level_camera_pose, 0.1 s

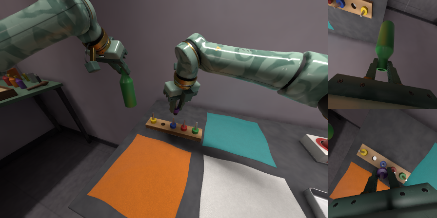R 49 244 363, -11 96 25, 91 0 42, 27. L -161 120 445, 19 77 61, -95 0 30, 27. Base. Camera 1234, 0 57 82, 100 0 0
R512561341489596525591500542027 L460530361519577561405500530027 B500500500

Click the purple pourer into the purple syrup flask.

R523557336493597525595499531000 L460530361519576562405500530001
